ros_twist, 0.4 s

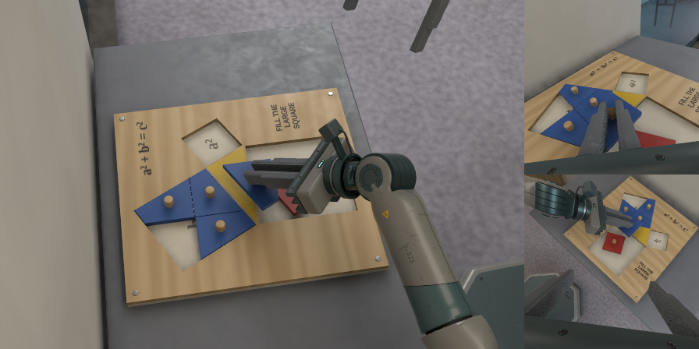R 432 -311 1084, 35 25 -90, 53 -85 -3, 128. L 662 -210 882, 63 -57 -53, -68 -74 0, 14. Camera 825 565 1955, -13 -58 -81, -98 21 0

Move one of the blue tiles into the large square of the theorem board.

right_twist: {linear: {x: 0.000, y: 0.000, z: 0.000}, angular: {x: 0.00, y: 0.00, z: 0.00}}
right_gripper: {position: 0.128}
left_twist: {linear: {x: -0.212, y: -0.092, z: 0.000}, angular: {x: 0.00, y: 0.00, z: 0.00}}
left_gripper: {position: 0.000}
